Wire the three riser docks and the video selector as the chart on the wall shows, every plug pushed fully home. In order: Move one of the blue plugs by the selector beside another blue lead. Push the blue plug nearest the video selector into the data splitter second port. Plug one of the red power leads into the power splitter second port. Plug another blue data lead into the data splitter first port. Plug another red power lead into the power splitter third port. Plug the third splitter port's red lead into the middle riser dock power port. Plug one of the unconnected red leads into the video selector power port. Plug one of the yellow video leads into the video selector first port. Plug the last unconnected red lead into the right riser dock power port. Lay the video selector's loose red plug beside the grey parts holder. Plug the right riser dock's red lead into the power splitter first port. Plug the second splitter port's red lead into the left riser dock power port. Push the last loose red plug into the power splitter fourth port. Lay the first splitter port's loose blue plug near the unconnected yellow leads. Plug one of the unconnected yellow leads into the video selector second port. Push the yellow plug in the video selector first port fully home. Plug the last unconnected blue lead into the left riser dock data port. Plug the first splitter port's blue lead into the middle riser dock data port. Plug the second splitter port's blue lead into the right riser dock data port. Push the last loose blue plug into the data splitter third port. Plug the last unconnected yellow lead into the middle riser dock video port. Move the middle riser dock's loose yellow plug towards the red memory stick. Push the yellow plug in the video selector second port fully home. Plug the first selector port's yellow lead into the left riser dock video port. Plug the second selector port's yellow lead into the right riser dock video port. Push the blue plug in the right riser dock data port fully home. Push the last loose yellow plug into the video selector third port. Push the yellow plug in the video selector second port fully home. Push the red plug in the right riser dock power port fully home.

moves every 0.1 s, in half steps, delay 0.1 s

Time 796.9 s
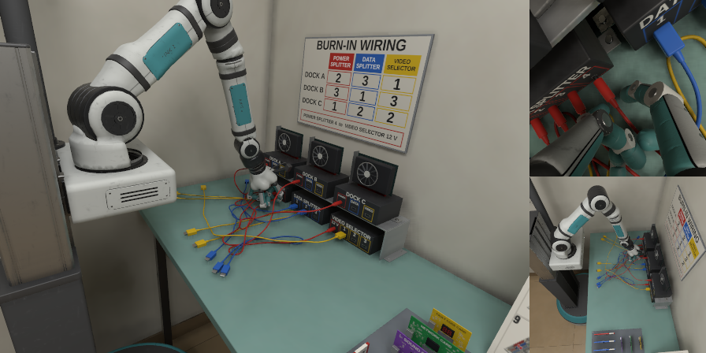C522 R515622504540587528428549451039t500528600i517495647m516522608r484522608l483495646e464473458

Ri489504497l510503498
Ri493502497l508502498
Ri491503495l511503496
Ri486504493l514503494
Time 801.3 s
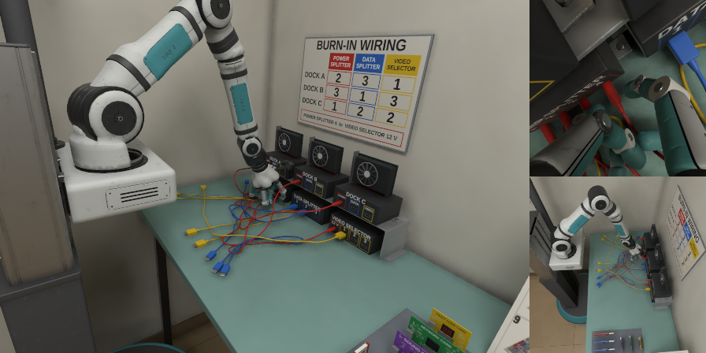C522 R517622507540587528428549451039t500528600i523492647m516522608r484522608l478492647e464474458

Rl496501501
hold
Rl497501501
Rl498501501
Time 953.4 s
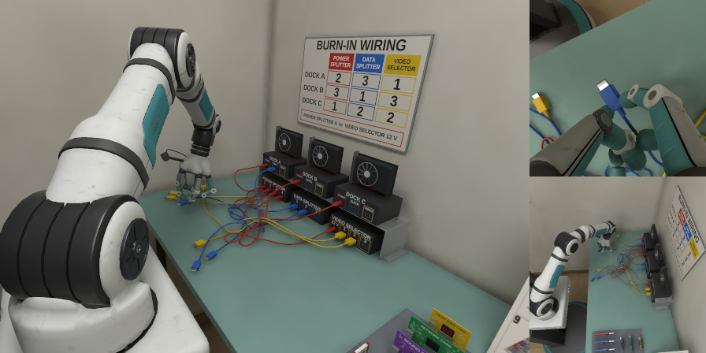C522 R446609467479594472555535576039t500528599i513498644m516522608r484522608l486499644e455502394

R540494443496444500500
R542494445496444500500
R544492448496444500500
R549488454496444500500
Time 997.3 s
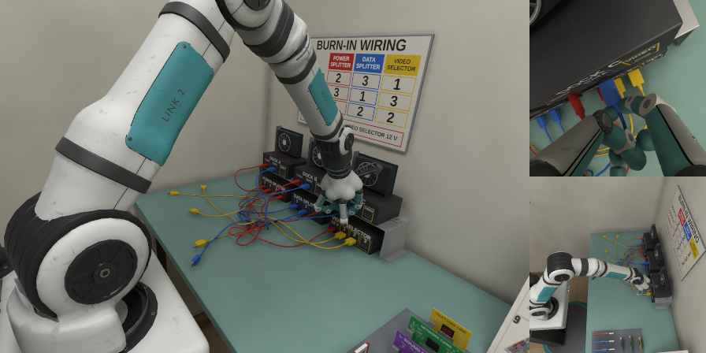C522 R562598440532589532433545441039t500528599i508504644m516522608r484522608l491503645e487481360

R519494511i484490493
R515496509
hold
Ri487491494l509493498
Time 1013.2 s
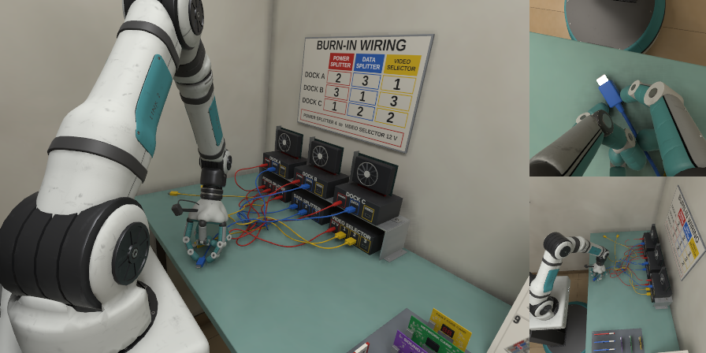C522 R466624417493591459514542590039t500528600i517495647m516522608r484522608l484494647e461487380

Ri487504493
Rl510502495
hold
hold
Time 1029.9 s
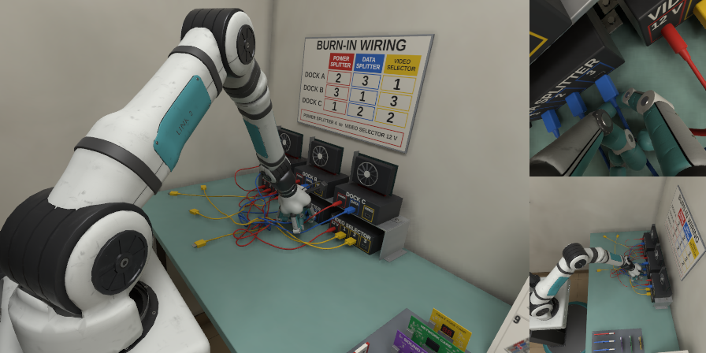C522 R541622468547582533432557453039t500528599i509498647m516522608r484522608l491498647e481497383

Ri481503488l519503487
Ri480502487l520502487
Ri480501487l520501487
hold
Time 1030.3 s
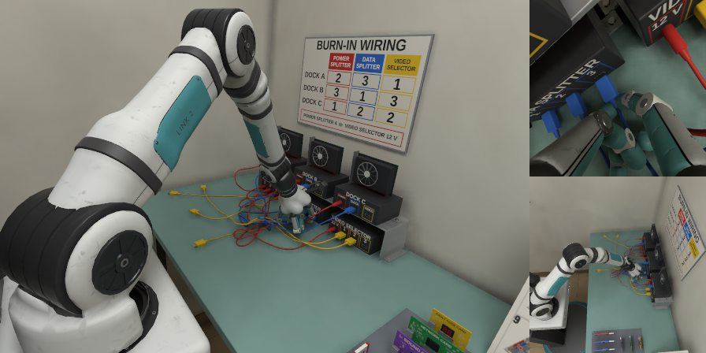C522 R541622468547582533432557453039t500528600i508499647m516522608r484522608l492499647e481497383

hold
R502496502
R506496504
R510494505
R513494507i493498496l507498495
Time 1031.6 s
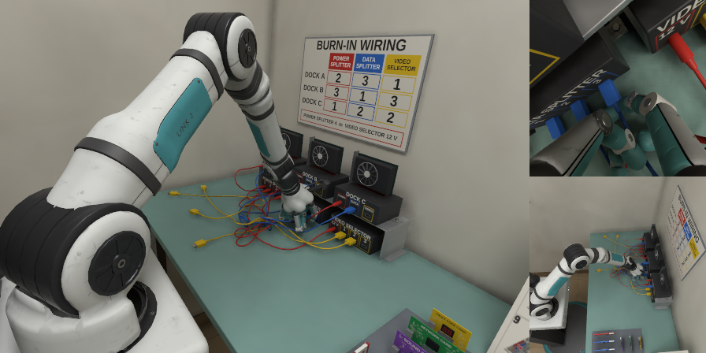C522 R543622469546583532432556453039t500528600i508503645m516522608r484522608l492503645e482498384

hold
R504496500
R496498494
hold
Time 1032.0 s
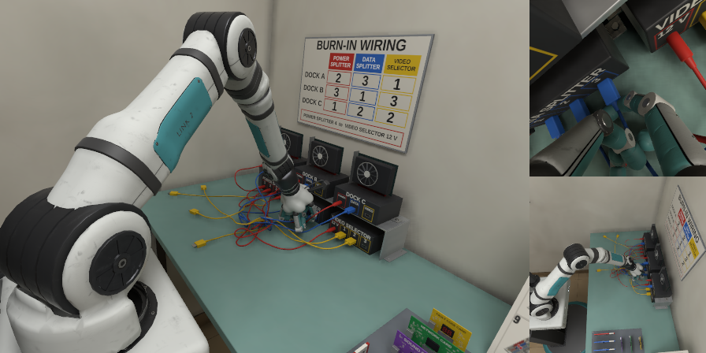C522 R542622469546582533432557453039t500528600i508499646m516522608r484522608l492499646e482498384

hold
R502494500
hold
hold
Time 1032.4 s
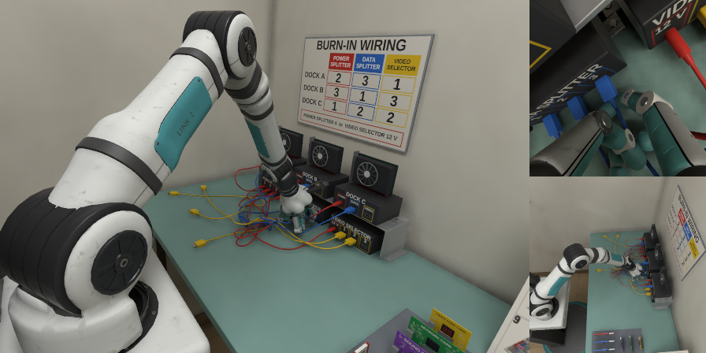C522 R542622468546582533432557453039t500528600i508497646m516522608r484522608l492497646e482497384

R506494504
R508494505
R511494507
R513496507
R515496509
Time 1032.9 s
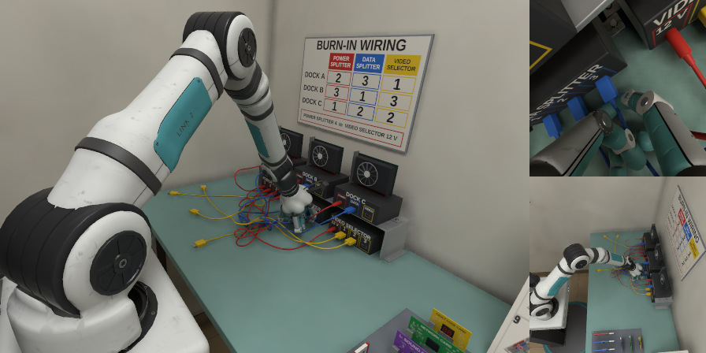C522 R542623469546583532432557453039t500528600i508499646m516522608r484522608l492499646e482498384

R515496509
hold
hold
R504494502
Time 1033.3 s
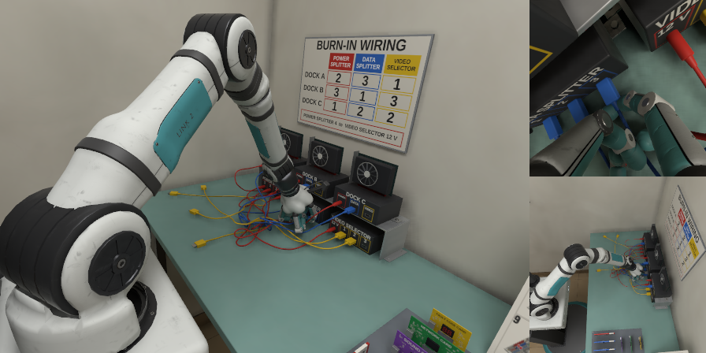C522 R542623469546583532432556453039t500528599i508501645m516522608r484522608l492501645e482499384

R496494496
R496496496
hold
Ri485497492l516497492
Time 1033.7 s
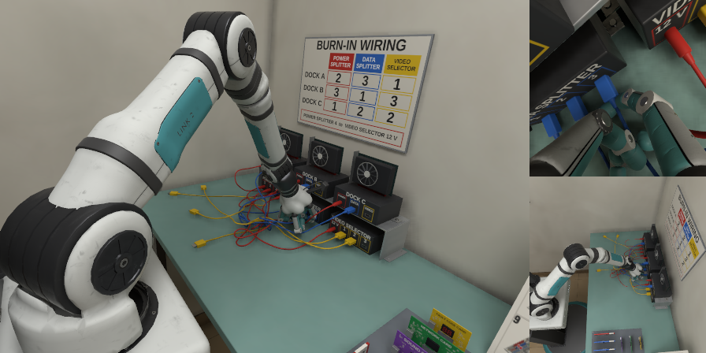C522 R542623468546582533432557453039t500528600i508497646m516522608r484522608l492497646e482498384

R502494500i487497494l513497494
Ri489497495l511497495
Ri506497500l493497500
Ri509497501l491497501
Ri509498501l491497501
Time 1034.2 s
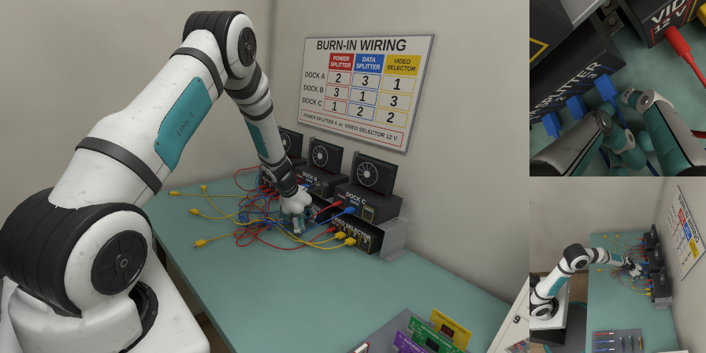C522 R542623468547582533432557453039t500528599i512495646m516522608r484522608l488495646e482498384

Ri509497500l491497500
Ri508498499l494498500
Ri503499500l498500500
Ri500500501
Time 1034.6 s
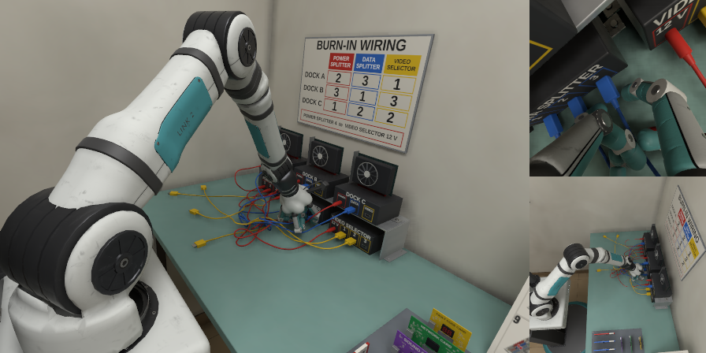C522 R542622469547582533432557453039t500528600i521493647m516522608r484522608l480493647e482498384

Ri498501500
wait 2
R497474488
R492446477
R485418465
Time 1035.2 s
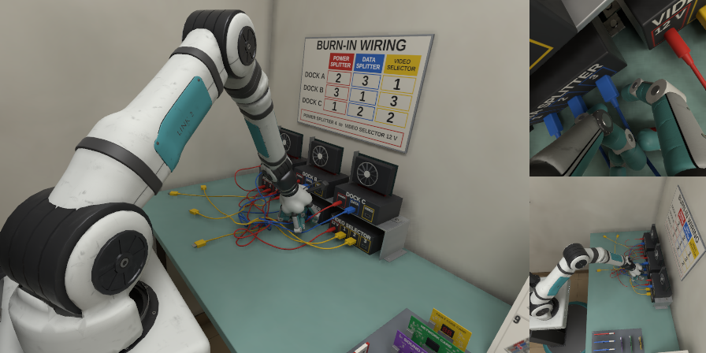C522 R541619467547582533432557454039t500528599i519494646m516522608r484522608l480493647e480493381

R478404454
R472400448498504500500
R469406442498510502500
R470426426496518506500
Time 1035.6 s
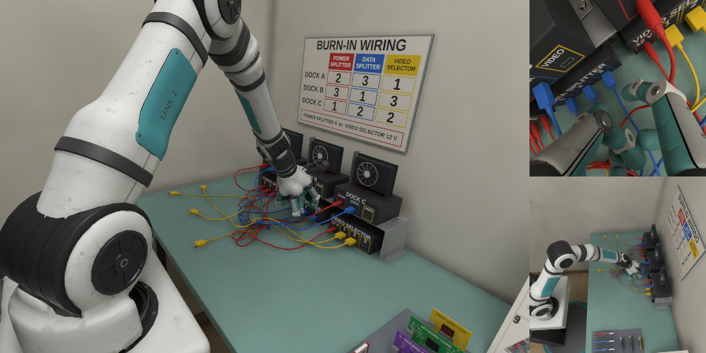C522 R536599457548582532432557455039t500528600i519494646m516522608r484522608l481493647e472479366

R472446406495528508500
R480466395495538508500
R485480391495544510500
R491490386495546512500
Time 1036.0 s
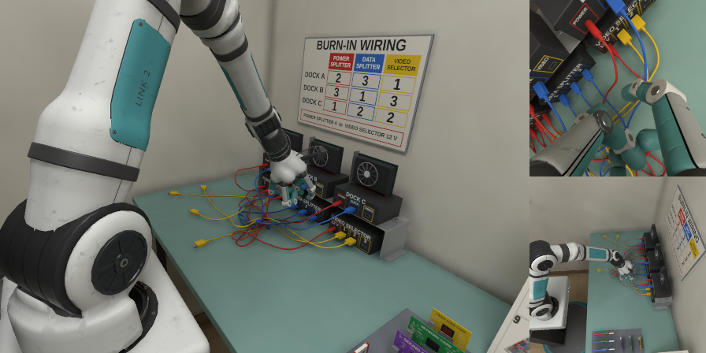C522 R531588437549585519420552471039t500528599i519494646m516522608r484522608l481493647e466471352

R493492386495546512500
R494494396497542512500
R495496408497538512500
R496496428497530508500
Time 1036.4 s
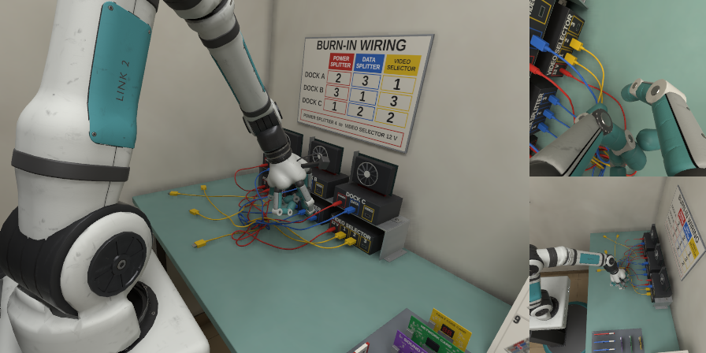C522 R529587414544590503410544497039t500528600i519494646m516522608r484522608l481493647e462467341

R498498452498520506500
R498500474500510504500
hold
hold
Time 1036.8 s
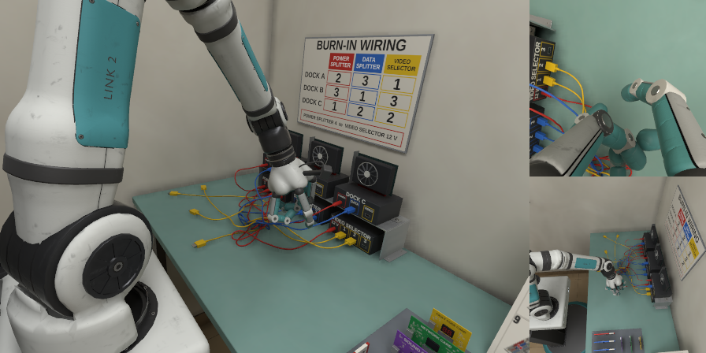C522 R528587405540591497409540508039t500528599i519494646m516522608r484522608l481493647e462466338

hold
B500502500
B501508500
B502517500
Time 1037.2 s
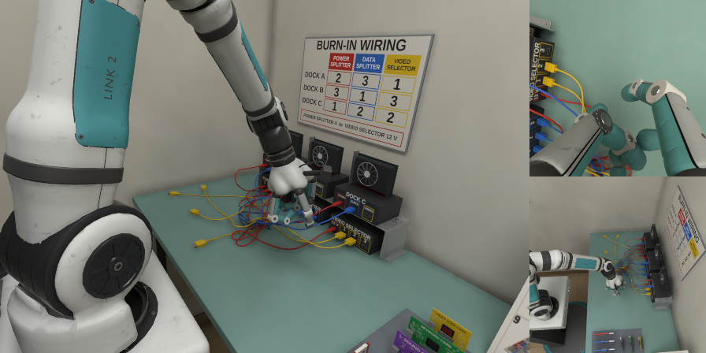C522 R528587406540592497409540508039t500528600i519494646m516522608r484522608l481493647e461466340

B502527500
R498498502 B503535500
B504542500
B504549500
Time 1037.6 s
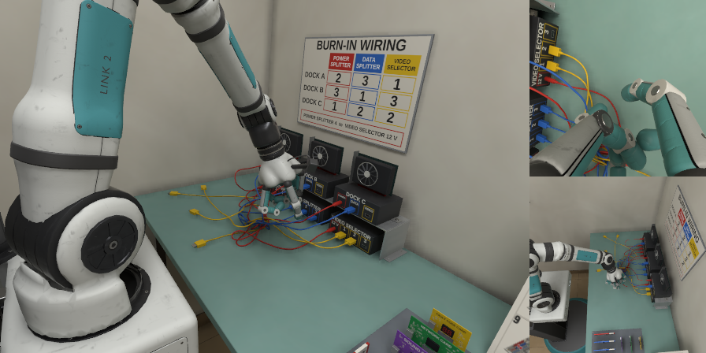C522 R520587419540592497409540508039t500528600i519494646m516522608r484522608l481493647e454466353

B505555499
B506559499
B506562500
B505565500
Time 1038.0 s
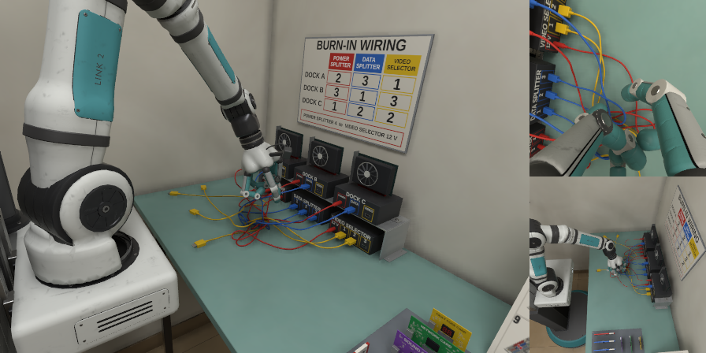C522 R508587441540592497409540509039t500528599i519494646m516522608r484522608l481493647e441466375

B505566500
B506565500
B506564500
B506561500
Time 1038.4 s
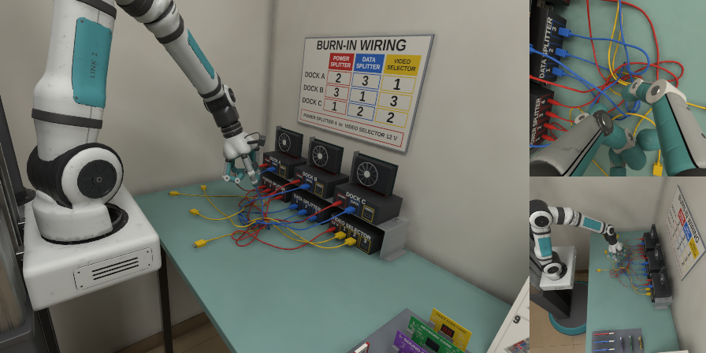C522 R493587466540591497409540509039t500528600i519494646m516522608r484522608l481493647e426466400

B505557499
B505552499
B504545500
B503538500
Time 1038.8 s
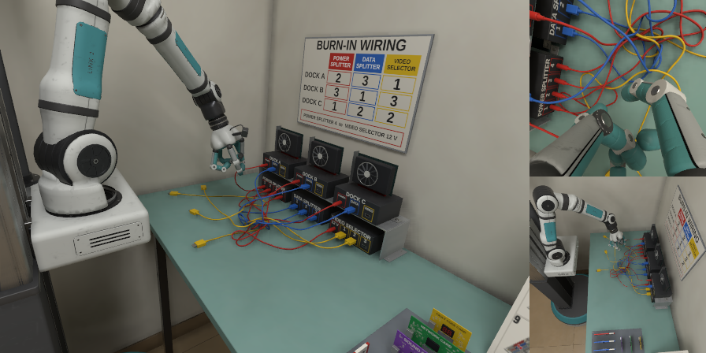C522 R482587486540591496409540509039t500528599i519494646m516522608r484522608l481493647e415466420

B502530500
B502522500
B501513500
hold
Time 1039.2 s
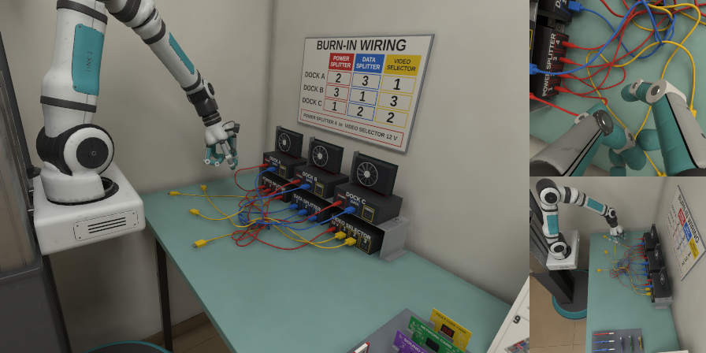C522 R477587495540591496409540509039t500528600i519494646m516522608r484522608l481493647e410466429

hold
hold
hold
hold
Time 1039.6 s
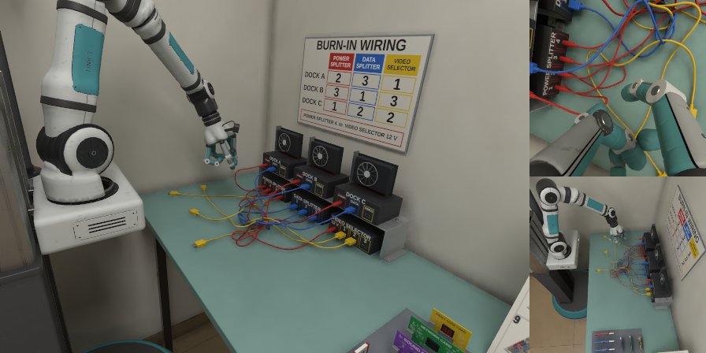C522 R477587495540592497409540509039t500528599i519494646m516522608r484522608l481493647e410466429

hold
hold
R498500494500514500500
R495502492500530500500
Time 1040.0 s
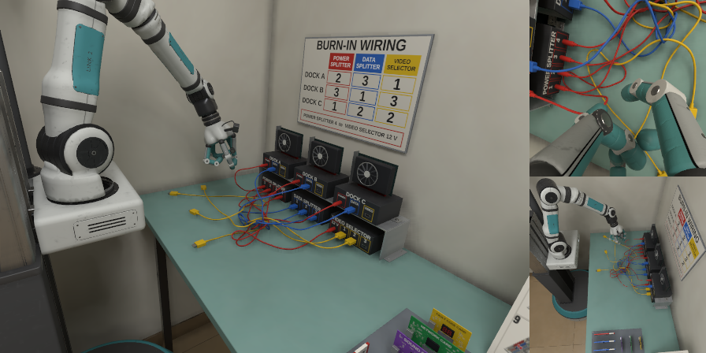C522 R476587495540591495409540513039t500528600i519494646m516522608r484522608l481493647e410466430

R493502493500544500500
R491504489500554500500
R493504489500558500500
R493504489500558500500
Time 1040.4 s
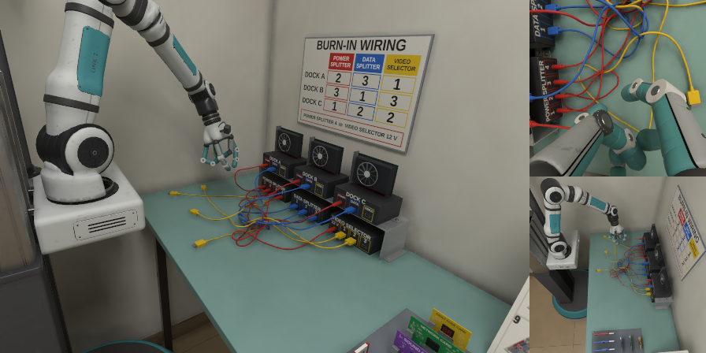C522 R475588493535591480421540546039t500528599i519494646m516522608r484522608l481493647e413468435

R493504487500558500500
R493506487500558500500
R495506486500558500500
R495504486500558500500
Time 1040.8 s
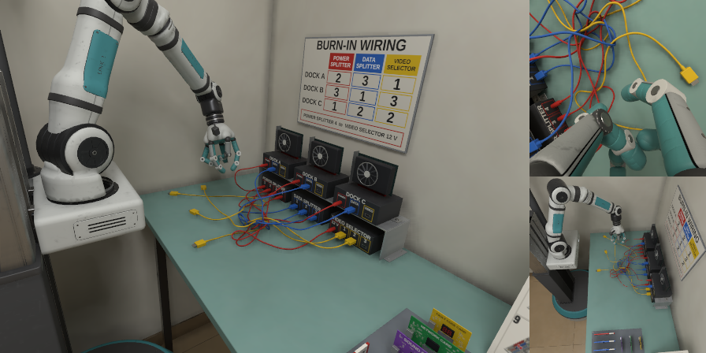C522 R473590490524591467448541575039t500528600i519494646m516522608r484522608l481493647e417471441

R495504484500560500500
R497506484500560502500
R497506484500558502500
R495508482498558500500
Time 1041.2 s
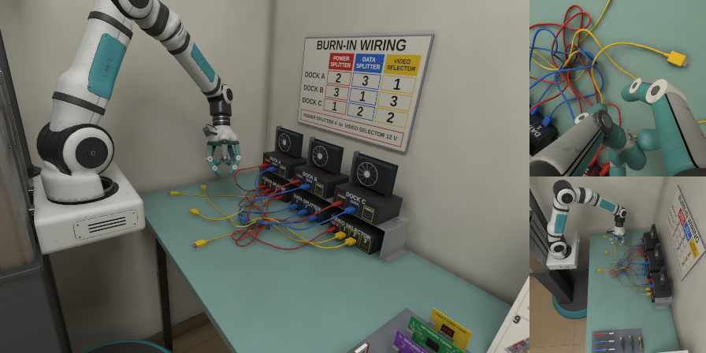C522 R471591487506591460487541590039t500528600i519494646m516522608r484522608l481493647e421473444

R493508483498558500500
R495510484500558500500
R495510484502558500500
R494510480500558502500
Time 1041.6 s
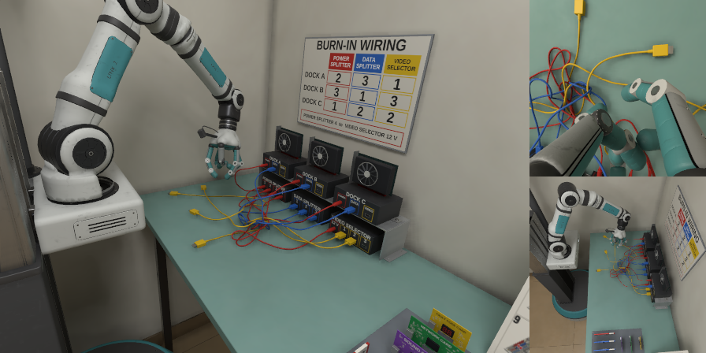C522 R470593484488591461527541587039t500528599i519494646m516522608r484522608l481493647e426475445

R494512480500558502500
R495514482500558500500
R492514481500558500500
R490516481500560500500
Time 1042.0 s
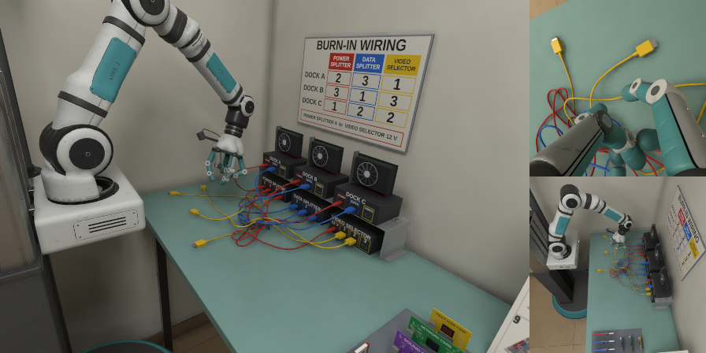C522 R468597481472591469562542566039t500528600i519494646m516522608r484522608l481493647e430476443

R490516481502560500500
R490516479502558500500
R490516479500558500500
R488518481500558500500
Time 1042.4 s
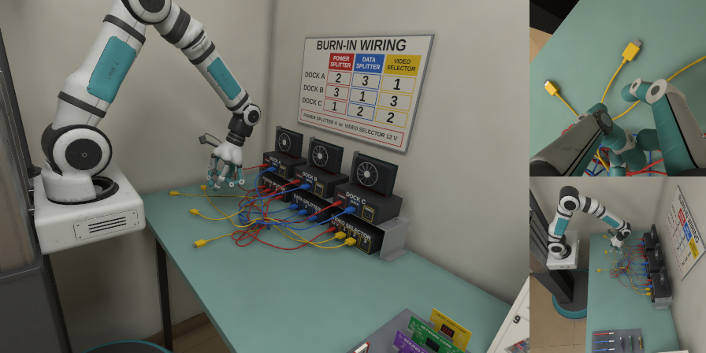C522 R465601477461591485585542532039t500528599i519494646m516522608r484522608l481493647e432475439

R488520481502558500500
R488520479502558500500
R486518479500558502500
R486520479500558502500
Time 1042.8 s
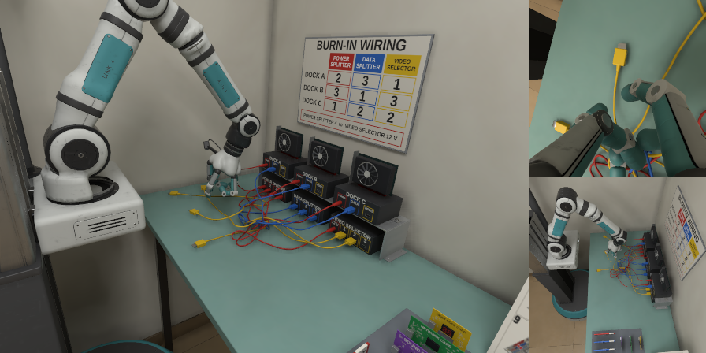C522 R462605474458591503590542492039t500528600i519494646m516522608r484522608l481493647e432473434

R486520481502558500500
R484518481502558498500
R484518481500554500500
R487516483500546500500
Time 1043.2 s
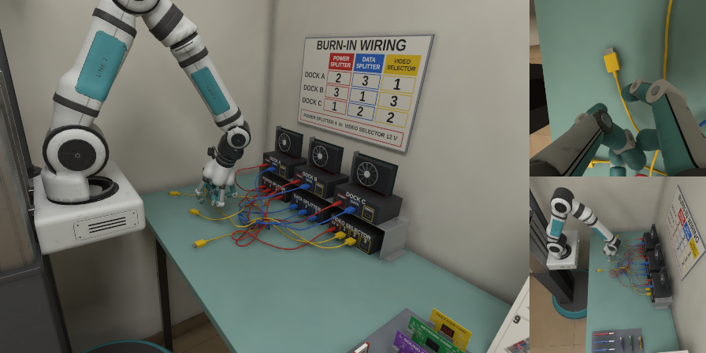C522 R459610471464591521578542454039t500528599i519494646m516522608r484522608l481493647e430471428

R489512489500534500500
R493506491500524500500
R496502494500512500500
hold
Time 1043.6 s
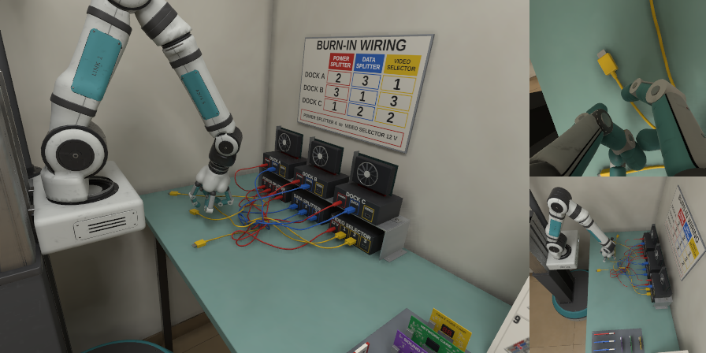C522 R458612469468591528568542440039t500528600i519494646m516522608r484522608l481493647e428470426

hold
hold
Ri504499500l496499500
hold
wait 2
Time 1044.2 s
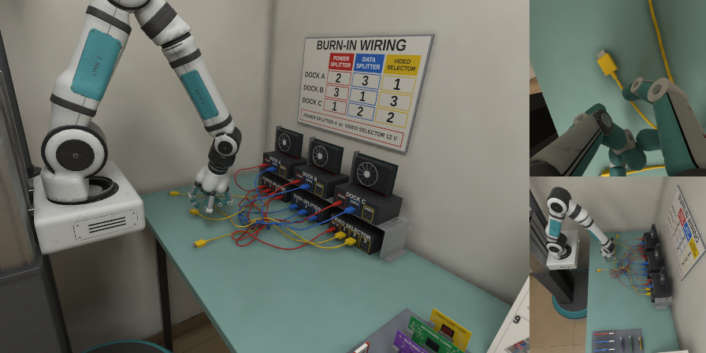C522 R458612469468591528568542440039t500528599i522493646m516522608r484522608l478493647e428470426

hold
hold
hold
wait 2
R485516511
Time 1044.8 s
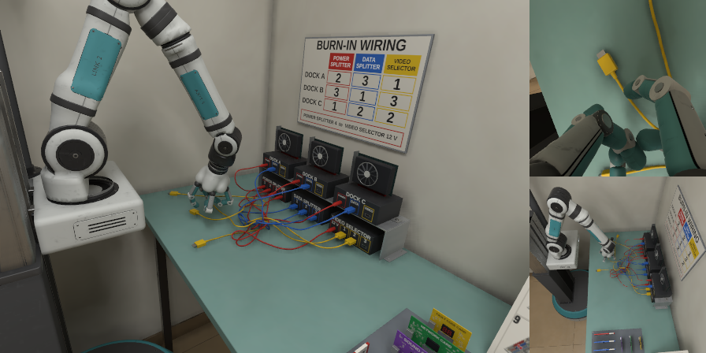C522 R458612469468591528568542440039t500528600i523493646m516522608r484522608l477492647e428470426

R470532526
R464536531500502500500
R468534529
R479530516
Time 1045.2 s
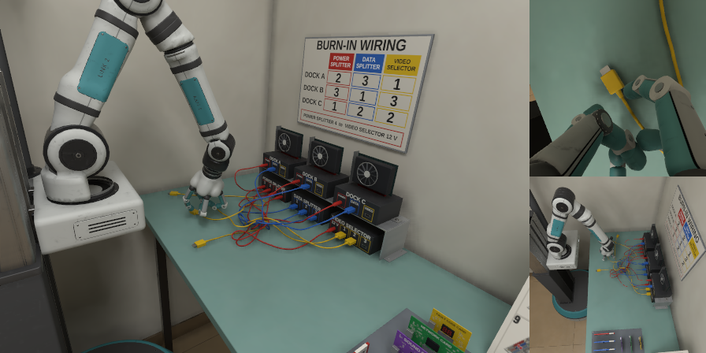C522 R451620476468591527568542439039t500528599i523493646m516522608r484522608l477492647e432473433

R492526503
R500518498
R502512498
hold
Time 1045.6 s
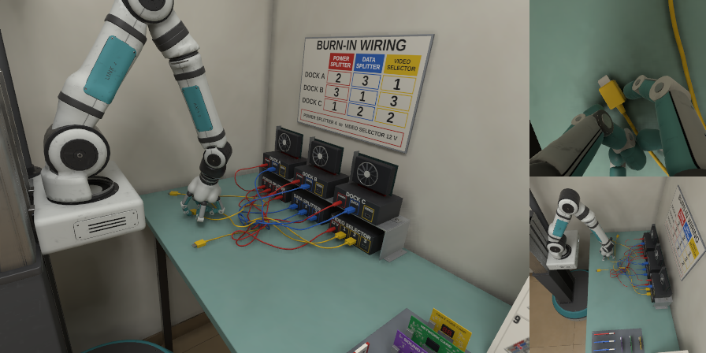C522 R450624477468591528567542439039t500528600i523493646m516522608r484522608l477492647e435475436

hold
Rl500501499
hold
Ri491503500
Ri500500501l509503500
Ri491503500l515505495
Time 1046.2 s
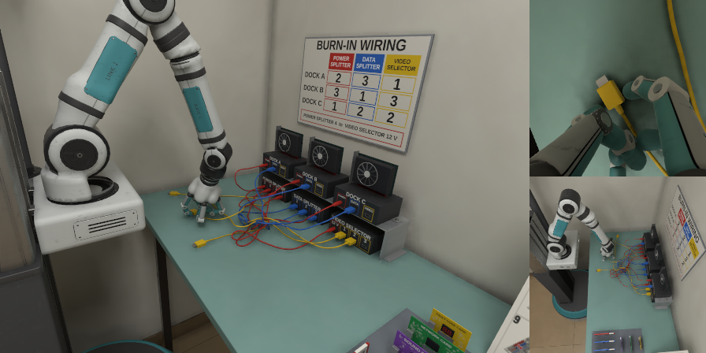C522 R451624477469591528568542439039t500528600i521493648m516522608r484522608l478493646e435475435

Ri482506491l516505493
R496502496500500500500i482507489l517505491
R496502496l517504489
Ri485505491l519502488
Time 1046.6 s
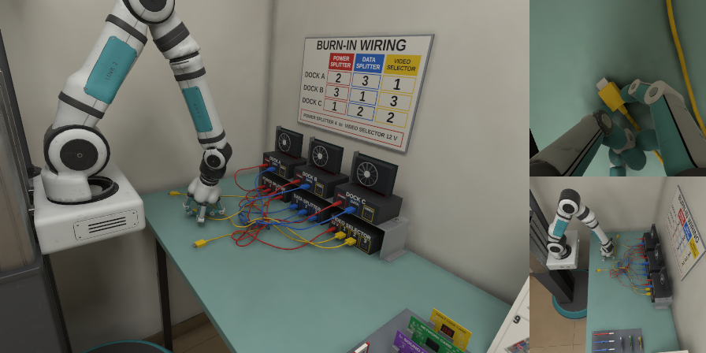C522 R450624477469591528568542439039t500528600i518494646m516522608r484522608l487499643e435475435

Rl518500489
Rl516499490
hold
Ri484505491
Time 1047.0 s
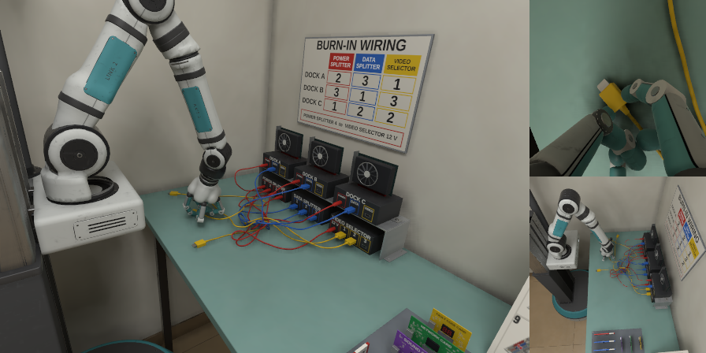C522 R450624477469591528568542440039t500528599i519494646m516522608r484522608l488500643e435475435

Rl516498490
hold
R500498498
R500490498
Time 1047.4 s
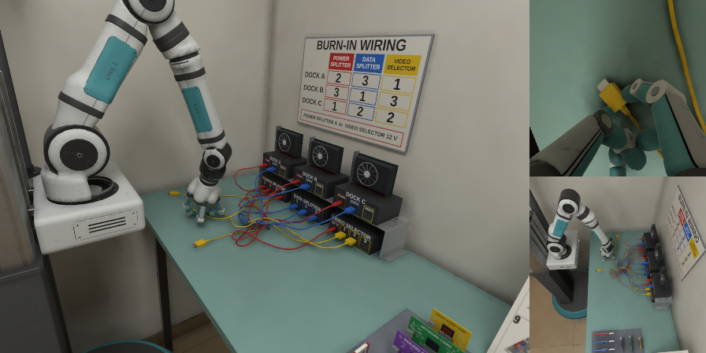C522 R450624477469591528568542439039t500528600i519495646m516522608r484522608l488500642e435475435

R500480498
R500464496
R500454496
R498468498
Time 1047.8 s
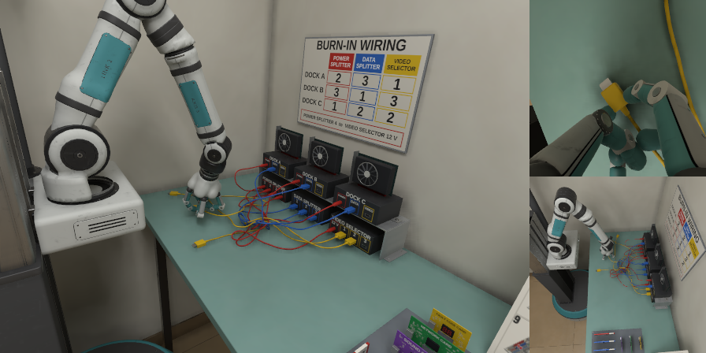C522 R451618476469591528568542439039t500528599i520497646m516522608r484522608l489499642e429472431

hold
hold
hold
R500520498
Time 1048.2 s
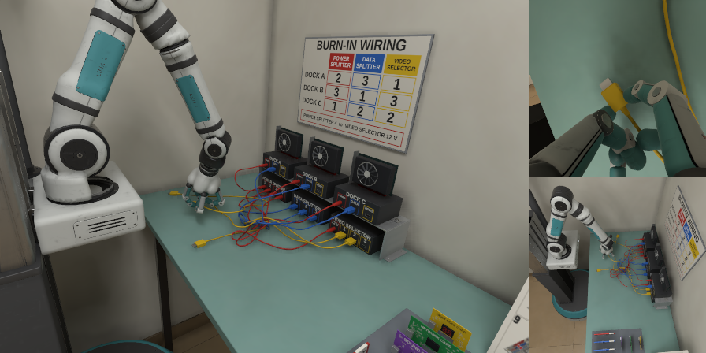C522 R450616477469591528568542439039t500528600i520497646m516522608r484522608l489499642e428471431

R500540496
R500536498
R502522498
R500510498
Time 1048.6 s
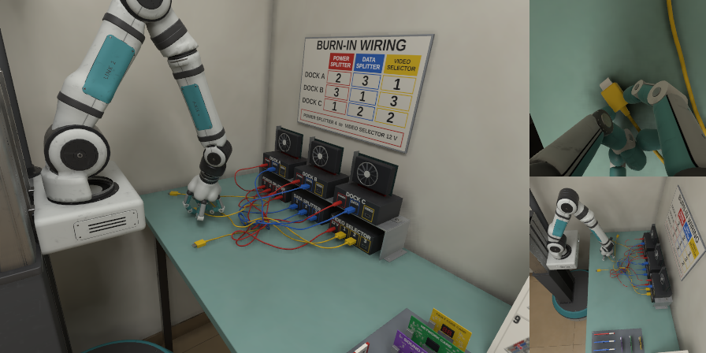C522 R450624477468591528567542439039t500528599i520497646m516522608r484522608l489499642e435475435

hold
hold
Ri502499500l497498498
Ri504498500l491497500
Ri505497500l491496500
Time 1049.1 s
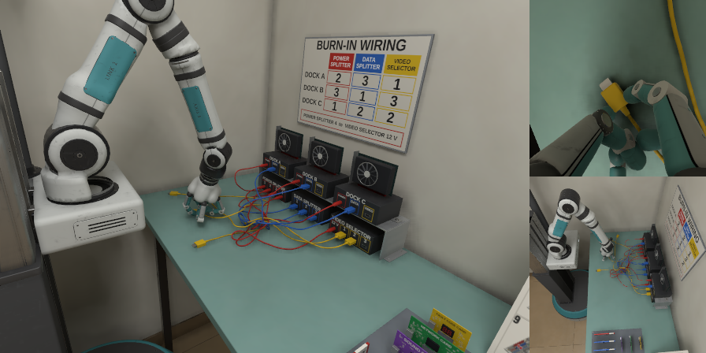C522 R451624477469591528568542439039t500528600i521496646m516522608r484522608l487498641e435475435

Ri503498500l491497499
Ri500499500l492497501
Ri497500500l497498504
Ri497499500l502499503
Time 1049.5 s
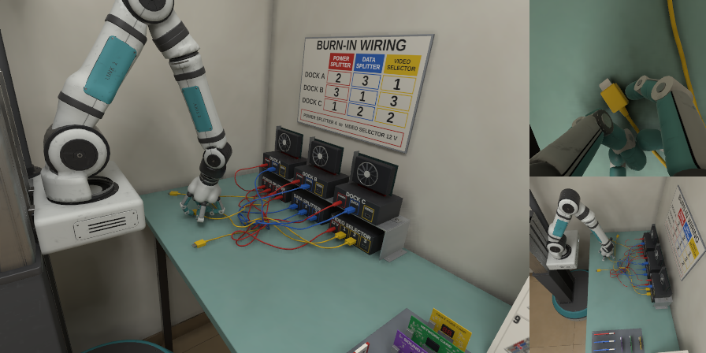C522 R450624477469591528568542439039t500528599i524494646m516522608r484522608l477495641e435475435

Rl503499503
Rl502499502
hold
Rl500500501
